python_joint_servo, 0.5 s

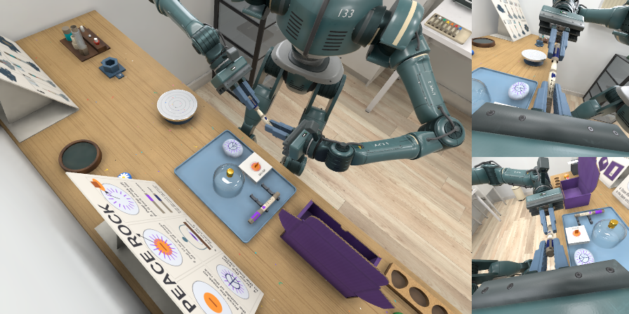R joints 79 65 -81 127 -72 35 -26, 399 -72 152, 20 84 -51, 97 -23 0, 14. L joints 67 44 -79 99 -34 50 -82, 417 4 113, -22 -94 -26, -97 23 -1, 12. Torso joints 353. Base. Camera 925 64 743, -50 -14 -86, -43 90 10
right.servo_j([1.372, 1.129, -1.417, 2.216, -1.263, 0.615, -0.460])
right.gripper.move(0.014)
left.servo_j([1.168, 0.764, -1.382, 1.719, -0.599, 0.880, -1.425])
left.gripper.move(0.012)
torso.move(0.353)
base.move(0.000, 0.000, 0.000)

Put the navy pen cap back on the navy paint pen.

right.servo_j([1.374, 1.114, -1.423, 2.214, -1.284, 0.608, -0.439])
right.gripper.move(0.000)
left.servo_j([1.172, 0.761, -1.384, 1.726, -0.603, 0.872, -1.418])
left.gripper.move(0.000)
